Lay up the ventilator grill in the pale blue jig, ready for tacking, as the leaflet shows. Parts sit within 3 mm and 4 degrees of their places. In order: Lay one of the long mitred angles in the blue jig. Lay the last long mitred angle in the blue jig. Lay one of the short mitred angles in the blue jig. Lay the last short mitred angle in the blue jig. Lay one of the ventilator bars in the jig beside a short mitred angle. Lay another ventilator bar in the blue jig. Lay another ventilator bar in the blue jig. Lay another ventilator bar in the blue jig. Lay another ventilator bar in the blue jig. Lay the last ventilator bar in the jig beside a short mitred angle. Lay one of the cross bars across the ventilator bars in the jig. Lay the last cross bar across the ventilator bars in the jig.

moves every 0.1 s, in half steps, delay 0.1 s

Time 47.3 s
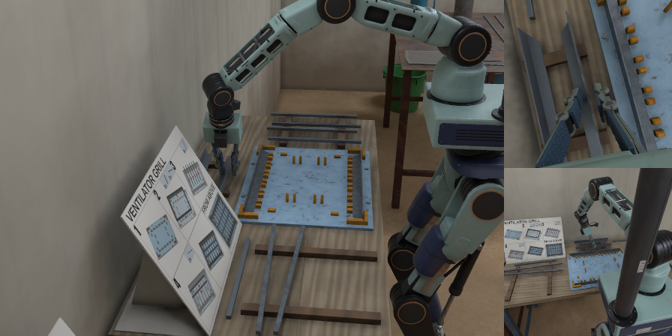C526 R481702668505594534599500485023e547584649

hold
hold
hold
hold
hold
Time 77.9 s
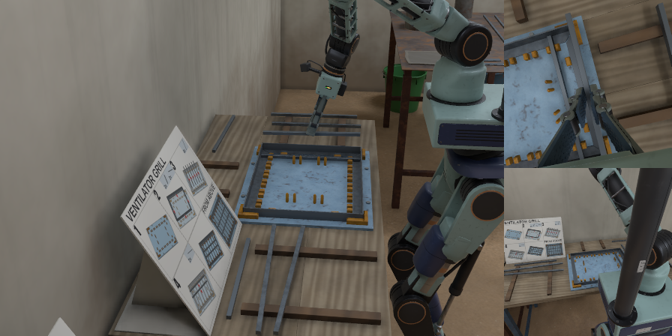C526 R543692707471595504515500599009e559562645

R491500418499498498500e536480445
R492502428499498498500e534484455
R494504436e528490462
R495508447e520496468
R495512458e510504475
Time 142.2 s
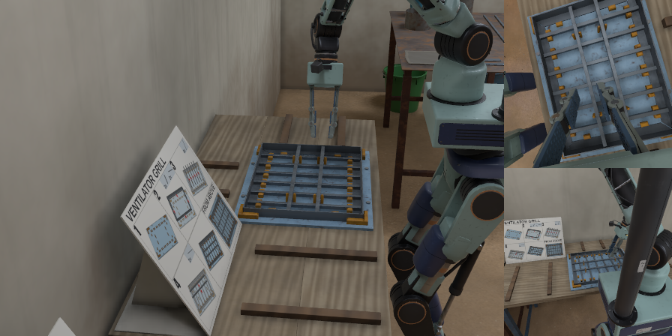C526 R546675674494593464401499515035e572549640

R507440561
R506448555
R507456548
R506464539
R504470531
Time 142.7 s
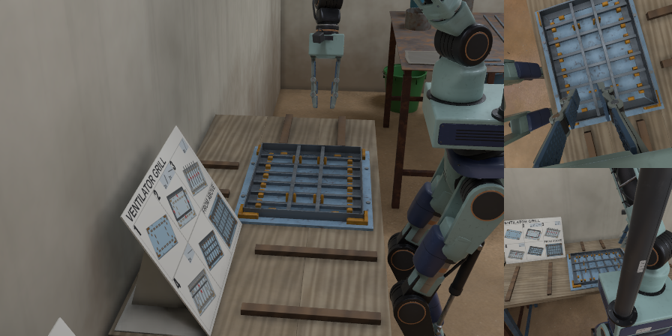C526 R548662688494593464401499514035e576544647

R502478523
R502488513
R500496504
hold
hold
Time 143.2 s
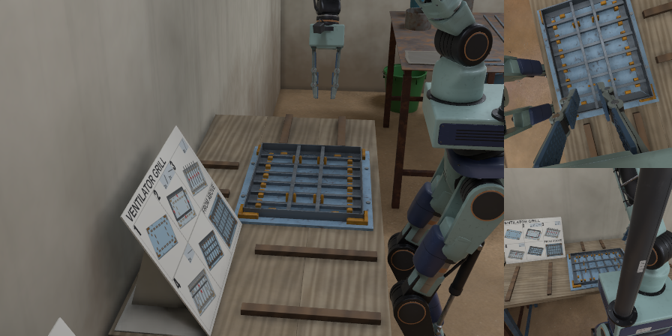C526 R549657694494593464401499514035e577543650

hold
hold
hold
hold
hold
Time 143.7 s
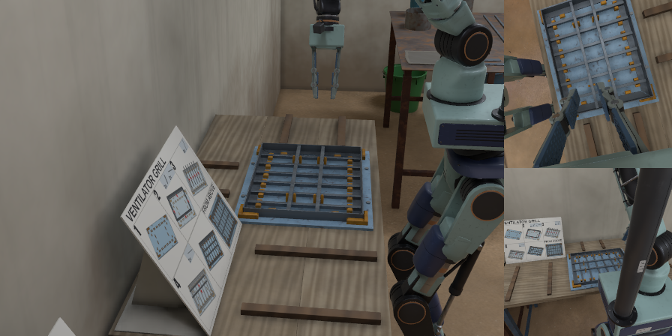C526 R549657693494593464401499514035e577543649

hold
hold
hold
hold
hold
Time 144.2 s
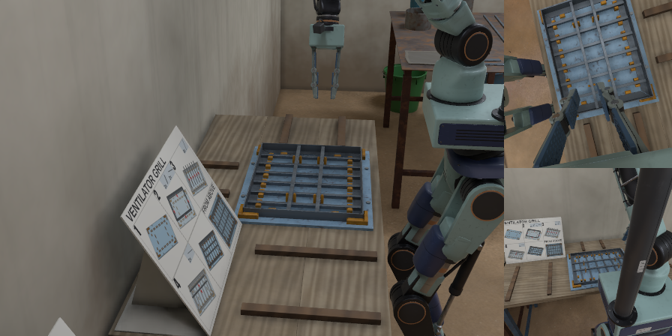C526 R549657693494593464401499514035e577543649

done
